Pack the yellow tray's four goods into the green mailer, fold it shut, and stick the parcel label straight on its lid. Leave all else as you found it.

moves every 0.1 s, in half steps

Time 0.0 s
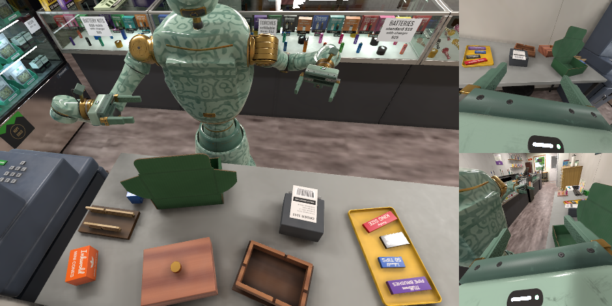C551 R417624398599512507509489401110e359668446 L566637419456515411410501544110e560666523

hold
B499502497
B498508490
B495515480
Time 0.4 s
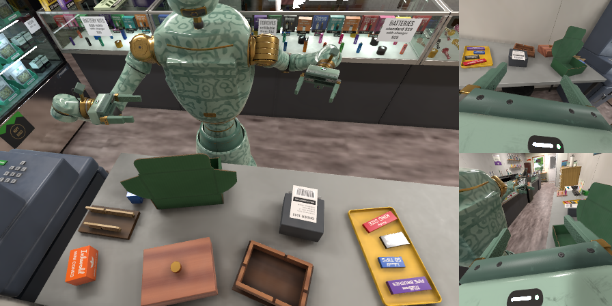C551 R417625400599512505507489401110e360668448 L566637418455515412411501546110e561666522

R504498500 B493522470
L502500502 B491529461
B490535454
B489540448
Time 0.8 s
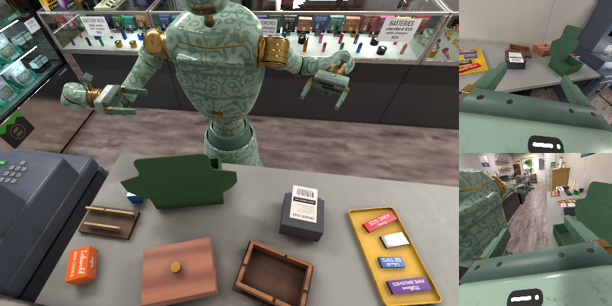C551 R419624409599512493494489401110e367667462 L569637408444515419418501557110e576666513

B488543444
B487546439
B487547438
B488547439
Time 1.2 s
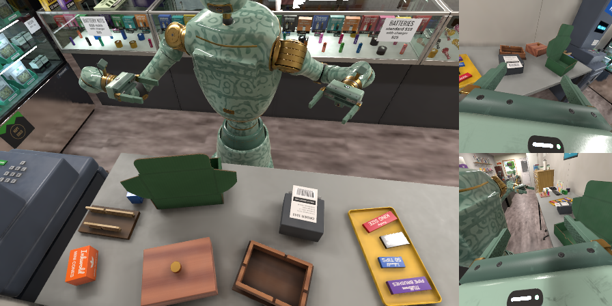C551 R424624422596512475476489404110e382667484 L572637393430515431430501571110e597666496

B488546441
B488542445
B489538450
B491533456
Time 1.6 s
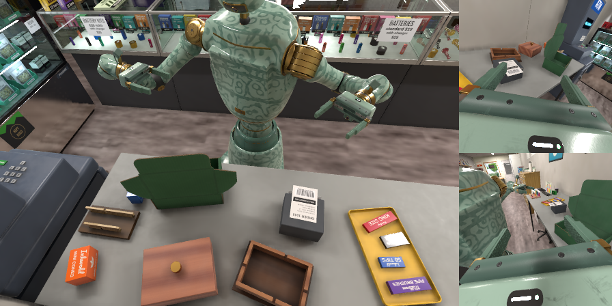C551 R430624433590512459460489409110e400668501 L572637380419515443443501582110e614666476

B492527464
B494520473
B496513483
hold
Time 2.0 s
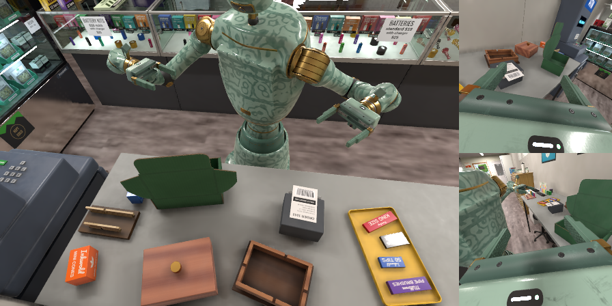C551 R434624437587512453454489412110e410668508 L571637374415515449449501586110e621666465

hold
hold
hold
hold
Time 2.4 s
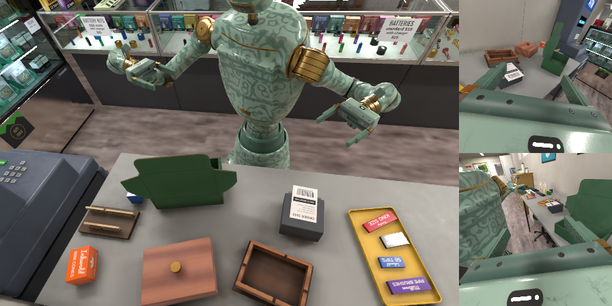C551 R433624437587512453454489412110e410668508 L571637374415515449448501586110e621666465

hold
hold
R498502506511508509491
R495506514521516517481
R493508518525518520500
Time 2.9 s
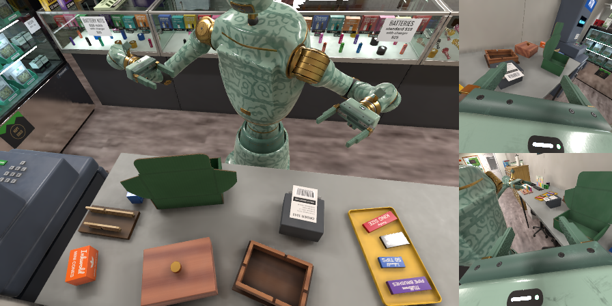C551 R433625438583522449450493414091e408665512 L571637374415515449448501586110e621666465

R491508515527520520491
R491506515527520520500
R493506518525518520491
R493508518525518520500
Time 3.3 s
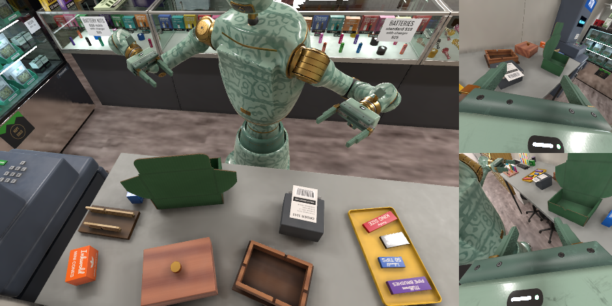C551 R431627441572542445439500421073e403657518 L571637374415515449448501586110e621666465

R491508517525518520490
R489506519525518520500e481458515
R489506519525518522491e483456511
R491506519527520522500
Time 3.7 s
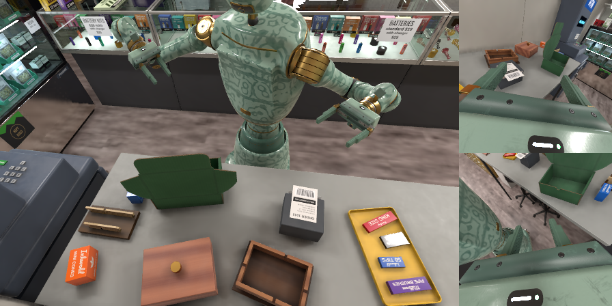C551 R429629445554565446427504432054e399648522 L570637374415515449448501586110e621666465

R493504522527518520491
R491504521525518520500
R489504521525518520490
R489504521527518520500
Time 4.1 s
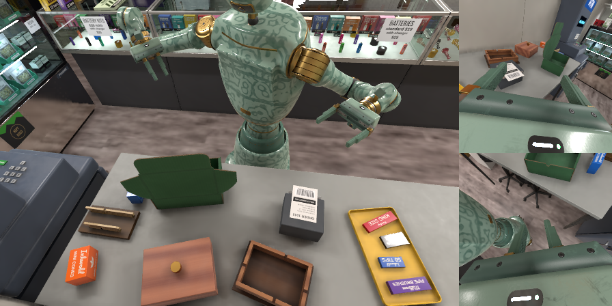C551 R427630449537580453418504443035e396636524 L571637374415515449448501586110e621666465

R491504521525518520491
R491504521525520522500
R491502521525518520500
R493500514515510511500
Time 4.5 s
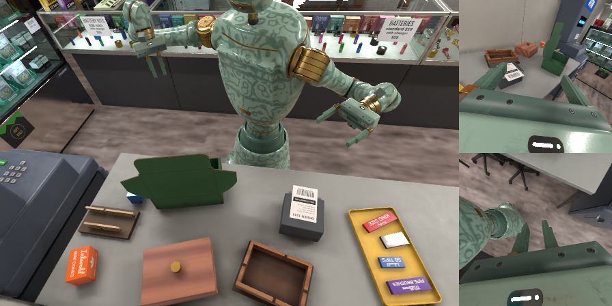C551 R424631455516593467410500457026e394626523 L571637374415515449448501586110e621666465

hold
R500500502
hold
hold
hold
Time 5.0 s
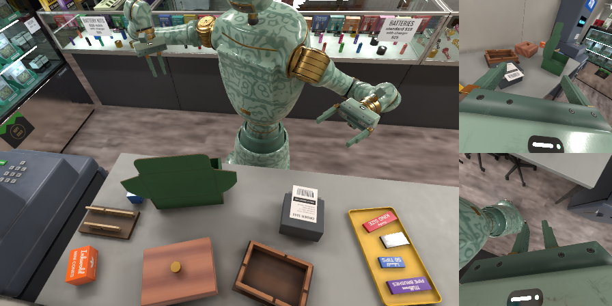C551 R424631455515594469409500458026e394625523 L571637374415515449448501586110e621666465

hold
L502498496502500502500
L503498490504500504500
L503498482506500506500e504508478
L506496474507500509500e502514466
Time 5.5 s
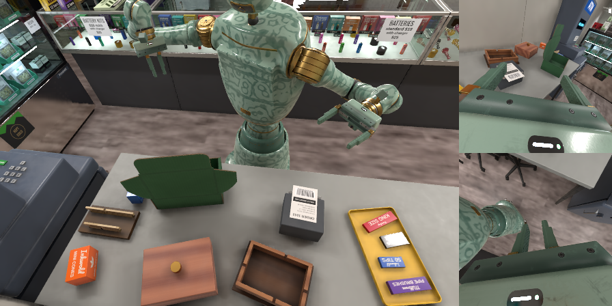C551 R424631455515594469409500458026e394625523 L571637372415514449449497586110e621666462

L508494466509500511500e505514458
L509494459513500513500e505512450
L507490450515500515500e504514440
L506488442517500517500e503512430
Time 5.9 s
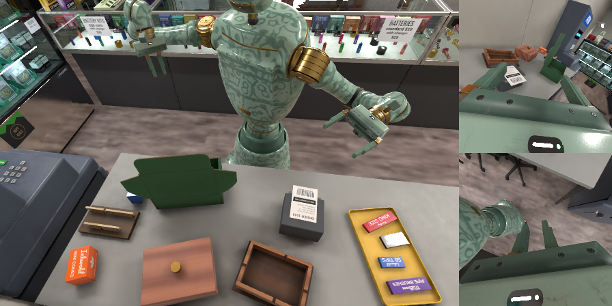C551 R424630455515594469409500458026e394625523 L573635363413510451450484585110e623669451

L505486434521502517500e503510422
L501480428523502518500e502504412
L487478429529506522500e496500408
L462478439534514524500e486502405
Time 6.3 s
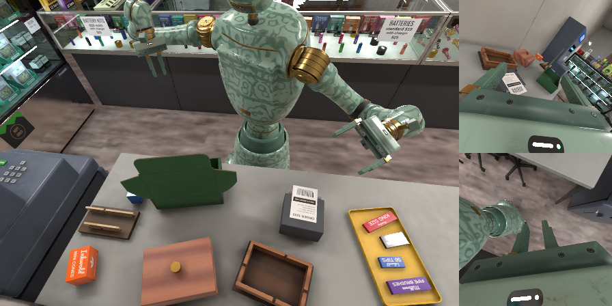C551 R424631455515594469409500458026e394625523 L572631347411505455457461582110e623670431

L439478456536522525500e478502406
L426474467541528523500e474496406
L422470471543530517500e470488406
L424466475545530511500e470478406
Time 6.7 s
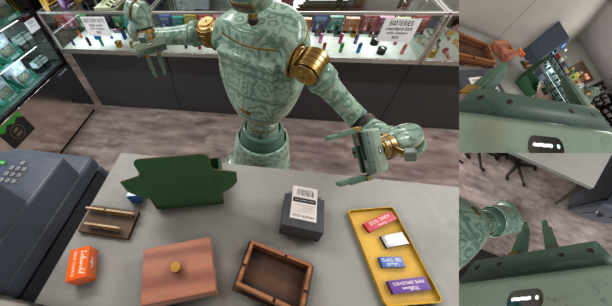C551 R424631455515594469409500458026e394625523 L557626339403501475481433571110e618669410

L425462477548528505500e472466408
L429458479548526499500e474456412
L437460480553522494500e476446418
L447472480563520486500e475442426
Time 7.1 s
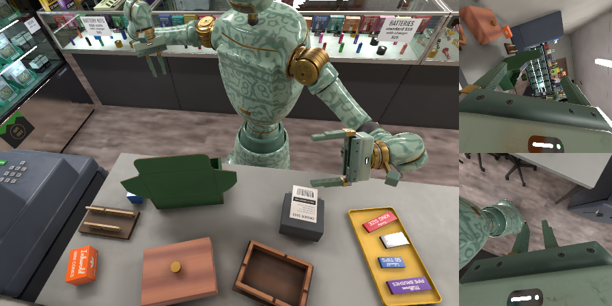C551 R424631455515594469409500458026e394625523 L542617333400506496493410543110e612659390

L461488479574516477500e476438436
L477496478578508471500e482436447
L494494478578500467500e487434457
L512490477581494463500e492430465
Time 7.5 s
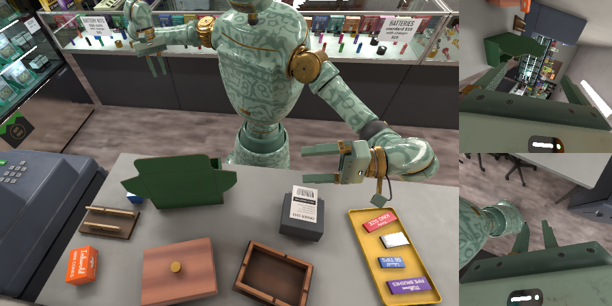C551 R424631455515594469409500458026e394625523 L537615328403523511476404487110e608645378

L528488476583484462500e500426474
L528498478567478460500e501436482
L507524484537484458500
L487550489511492455500
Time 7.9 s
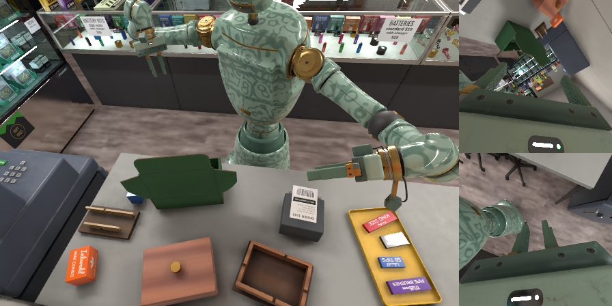C551 R424631455515594469409500458026e394625523 L541614324410540515459429442110e608631373

L483558491499494452500e491468489
L493556491495494454500e493472491
L505552488495492456500e494472494
L513550485495490456500e496470496
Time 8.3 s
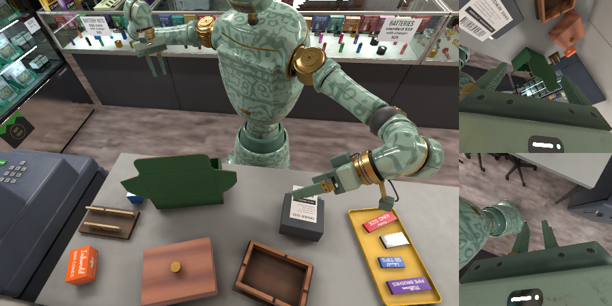C551 R424631455515594469409500458026e394625523 L539627321428569511441448438110e605625371

L523546484493488455500e498474498
L533542484493486457500e502474500
L539538483493486457500e502476502
L545532481493484459500e500478500
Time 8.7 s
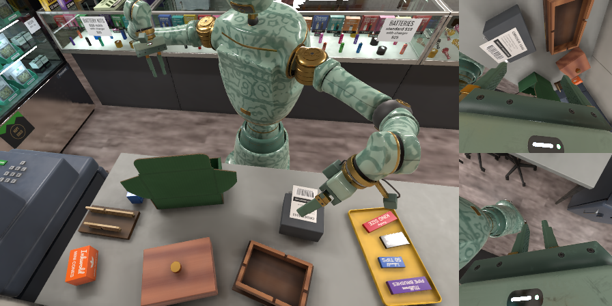C551 R424631455515594469409500458026e394625523 L546638317458591501433469433110e605619371

L549528483493484461500e504478502
L553524484490484463500e508480505
L555520484492484467500e508482505
L555518486492484469500e506484502
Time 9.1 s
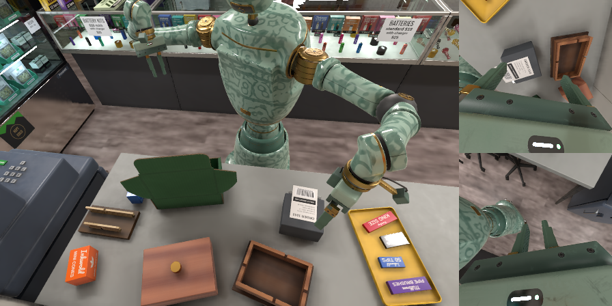C551 R424631455515594469409500458026e394625523 L557643313484598492436483425110e606615372

L557514488492484469500e508488505
L555512490494486472500e506490502
L553510492494486476500e506492502
L551506491494486476500e508492505
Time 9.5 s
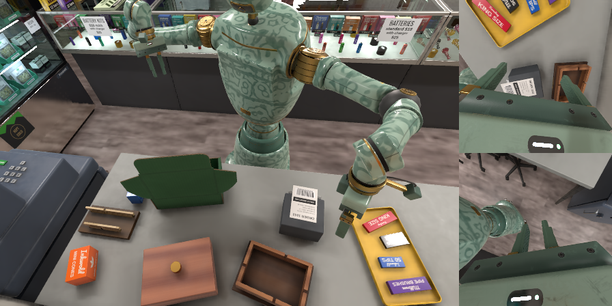C551 R424631455515594469409500458026e394625523 L569646311506599487442493419110e608612373

Re500498502 L547504493494488478500e506490504
L542504495493490481500e504494504
Re498504494 L538504497495490484500e508496505
L536502498495490484500e506494504
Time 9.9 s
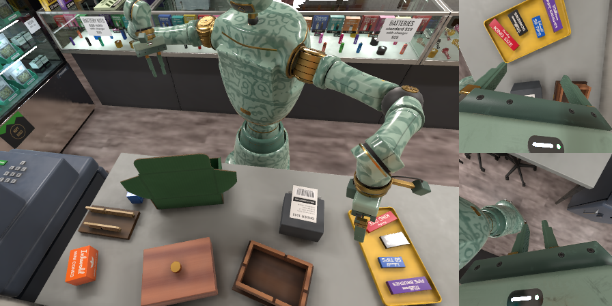C551 R424631455515594469409500458026e394625523 L578647310520597484448497415110e609611374

L532500498495492486500e502496504
L526500500497494490500e504496506
L522502500499494492500
L516500499498496494500
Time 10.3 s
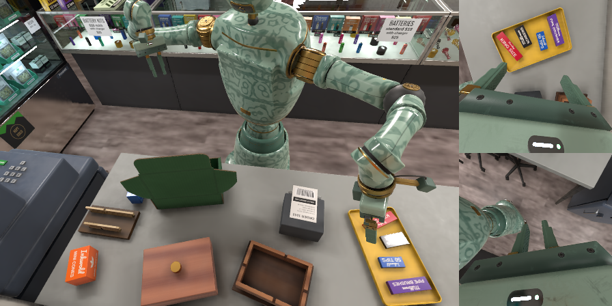C551 R424631455515594469409500458026e394625523 L585648309531594483454500411110e610610375

L510500501498498496500
L508500503
L504500500500500498500
hold
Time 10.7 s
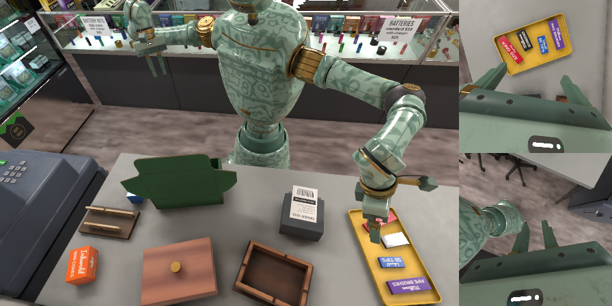C551 R424631455515594469409500458026e394625523 L587648309533593483455500411110e611611375

hold
L500498502
hold
R500508500e499494510 L500508500e498516498
R498526498e497494520 L498526500e496544494
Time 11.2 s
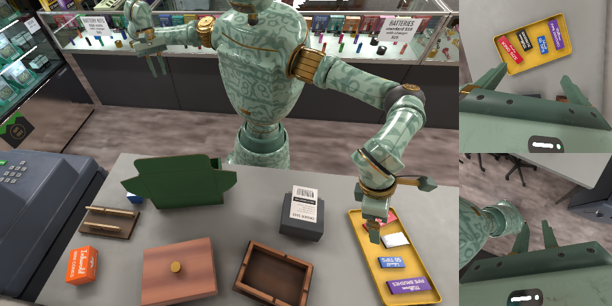C551 R424631455515594469409500458026e394624524 L586648309533593483455500411110e611612375

R498538498502500500500e493508518 L498540500e497560492
R500540500e493518512 L500540498e498554494
R502528502e495518510 L502530500e502536498
R504512506498500500500e497508510 L504512504e502518500
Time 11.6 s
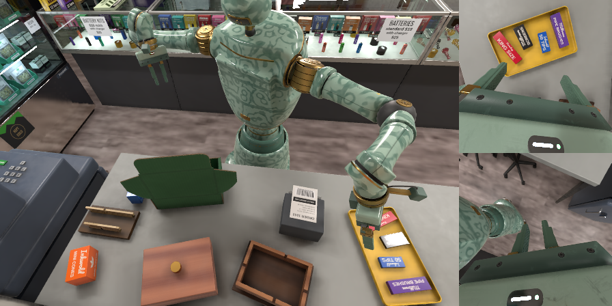C551 R424640455514594470409501458026e392627527 L586657309533593483455500411110e611623374

Re499500508
hold
hold
hold
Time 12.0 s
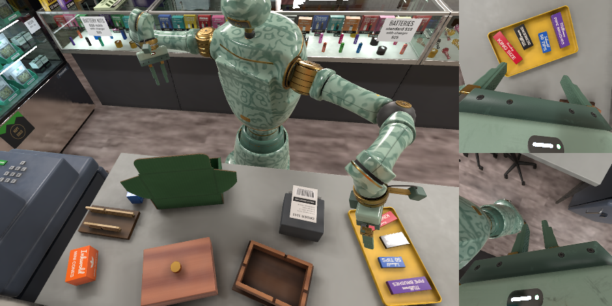C551 R424640455515594469409500458026e392627528 L587658309533593483455500411110e611624374

L506506494500494500496
L515514487500488498477
L528526478498478498500
L538536467498470498460
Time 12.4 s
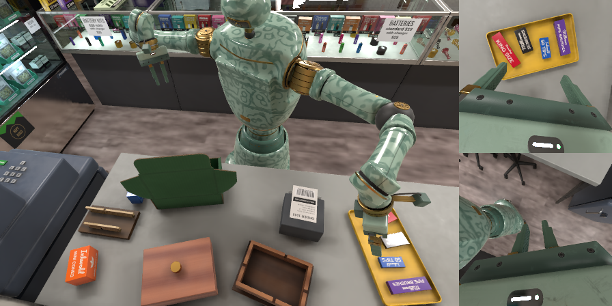C551 R424640455515594469409500458026e392627528 L590661306536592486464500407110e610624373

L545542461498466498460
L547544459498464498466
L547542461498464498500
L541538465498468498495
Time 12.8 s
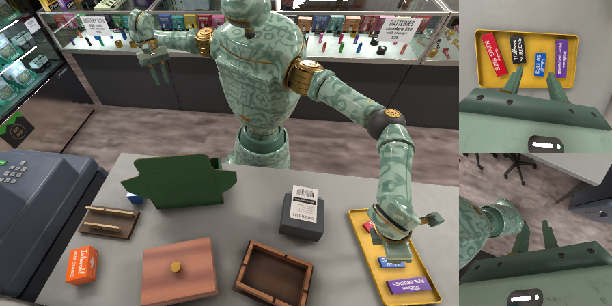C551 R424640455515594469409500458026e392627528 L601672297540592498493501400044e602624368

L530528472498476498500
L519518481498484498500
L509508493
hold
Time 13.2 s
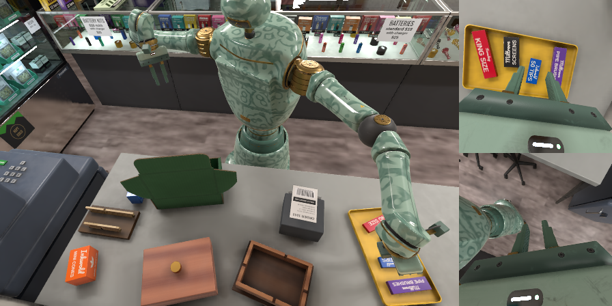C551 R424640455515594469409500458026e392627528 L605675294541591502503501400044e595626364

L502498500
hold
hold
hold
L500524502
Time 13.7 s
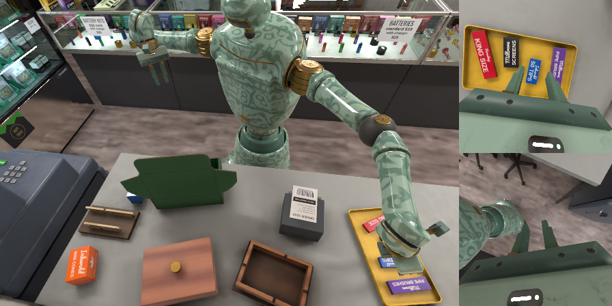C551 R424640455515594469409500458026e392627528 L605675294541591501502500400044e595626364

L500548502
L502546502
L502532502
L500522502
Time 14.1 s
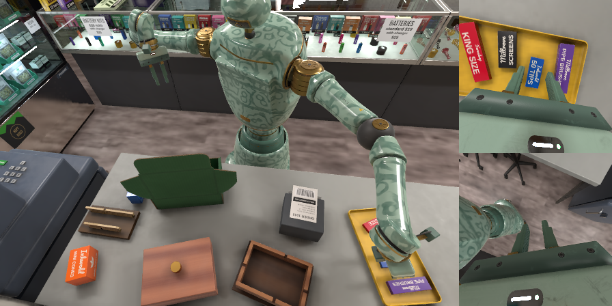C551 R424640455515594469409500458026e392627528 L605684294541591501502500400044e595629364

L500518502
L500518500
L500518500
hold
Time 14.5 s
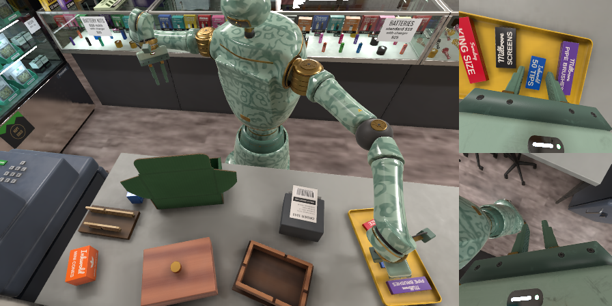C551 R424640456515594469409500458026e392627528 L605687294541591500502499400044e595631364

hold
hold
hold
L502506500
L502498500502500502497
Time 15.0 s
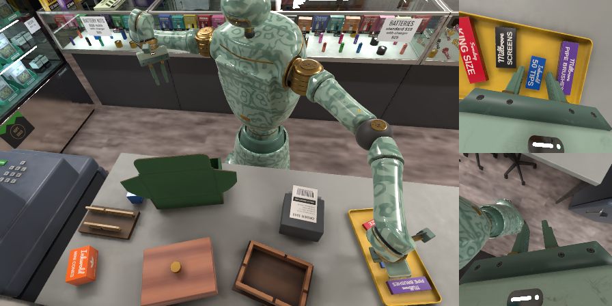C551 R424640455515594469409500458026e392627528 L605687294541591501502500400044e595631364

L502496500
hold
L500498502500500500497
hold
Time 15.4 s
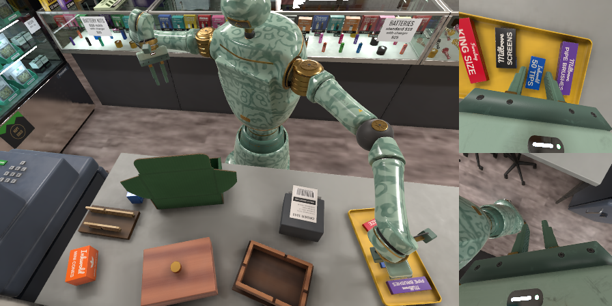C551 R424640455515594469409500458026e392627528 L605686294541591501502500400038e595630364

L500498500500500500497
hold
L500498502500500500497
hold
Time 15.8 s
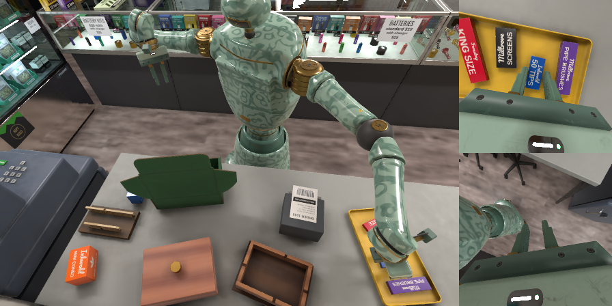C551 R424640455515594469409500458026e392627528 L605686294541591501502500400032e595630364

L502500500500500500497
hold
L500500500500500500497
hold
hold
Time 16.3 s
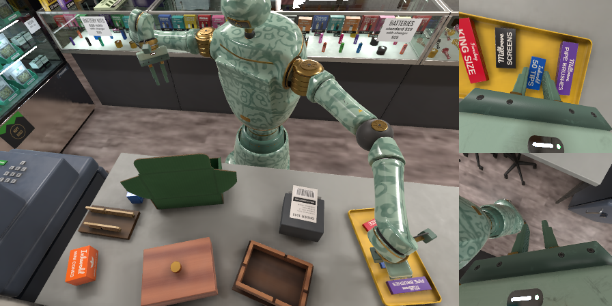C551 R424640455515594469409500458026e392627528 L605686294541591501502500400028e595630364

hold
hold
L500476502
L498454502500502500500
L491438507500508500500
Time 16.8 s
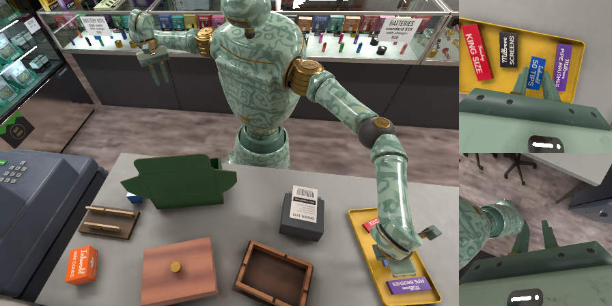C551 R424640455515594469409500458026e392627528 L604680294541591500501500400028e596628364

L485436515500514500500
L472448522500524502500
L464462530502532502500
L460470531502536500500
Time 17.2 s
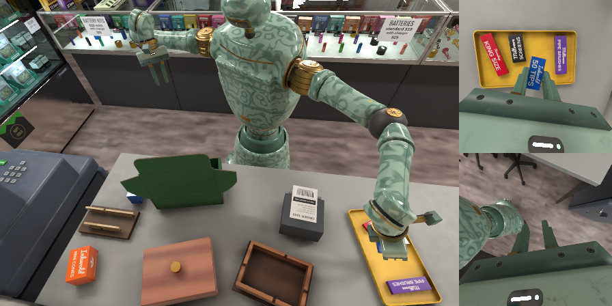C551 R424640455515594469409500458026e392627528 L598669299539592492481500402028e604625369

L458474531502536502500
L458474533502536502500
L457476535502536502500
L453478535502538502500
